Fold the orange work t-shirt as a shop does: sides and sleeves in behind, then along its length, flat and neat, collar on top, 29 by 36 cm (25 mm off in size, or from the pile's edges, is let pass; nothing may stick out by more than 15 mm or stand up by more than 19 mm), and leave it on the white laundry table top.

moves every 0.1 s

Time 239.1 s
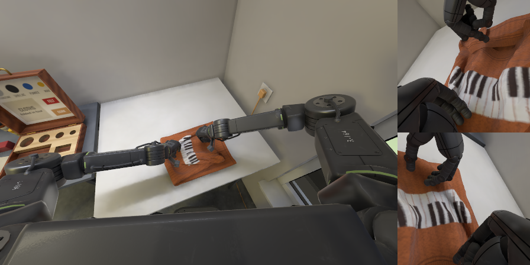C557 R505650337509599504418506556000t517537567i514540604m505537562r491534556l481532550e585569309 L472654322500600500468500405022t513478605i518444605m503443605r489443603l477441592e395590275 E497556

R502500499
hold
hold
hold
R494500496500500501500
R488500492499500503500
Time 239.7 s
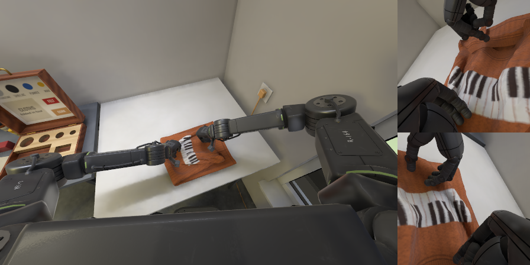C557 R505650337509600504418506556000t517537567i514540604m505537562r491534556l481532550e585569309 L472655322500600500468500405022t513478605i518444605m503443605r489443603l477441592e395590275 E497556

R482501488499500504500
R480502486498501506500
R481504487498501506500
R483507488498500506500
R487512490
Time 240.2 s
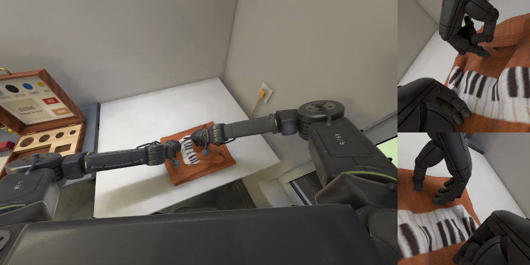C557 R497652332502600501418501557000t517537567i514540604m505537562r491534556l481532550e582574309 L472655322500600500468500405022t513478605i518444605m503443605r489443603l477441592e395590275 E497556

R489517491
R493521493
R496520496
R498513497
R499506498
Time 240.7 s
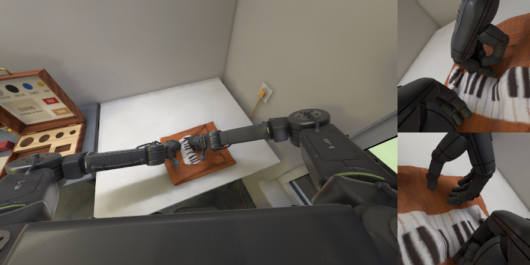C557 R494660329500600500417500557000t517537567i514540604m505537562r491534556l481532550e579581307 L472655322500600500468500405022t513478605i518444605m503443605r489443603l477441592e395590275 E497556

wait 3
R501500499
hold
R501501499
L501499499
hold
R501500499
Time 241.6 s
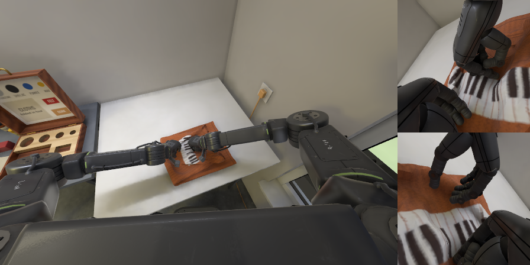C557 R494661329500600500417500557000t517537567i514540604m505537562r491534556l481532550e579581307 L472655322500600500468500405022t513478605i518444605m503443605r489443603l477441592e395590275 E497556

hold
R501501499
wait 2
R501500499
R501501499
hold
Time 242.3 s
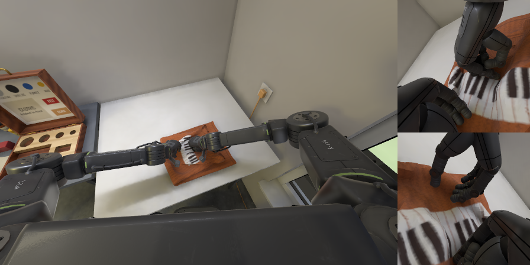C557 R494661329500600500417500557000t517537567i514540604m505537562r491534556l481532550e579581307 L472655322500600500468500405022t513478605i518444605m503443605r489443603l477441592e395590275 E497556

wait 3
R500500499
R501501499
hold
R501501499
hold
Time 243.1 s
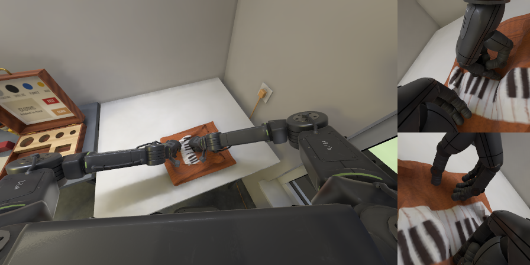C557 R494662329500600500418500557000t517537567i514540604m505537562r491534556l481532550e579582307 L472655322500600500468500405022t513478605i518444605m503443605r489443603l477441592e395590275 E497556

R501501499
hold
hold
R501501498
hold
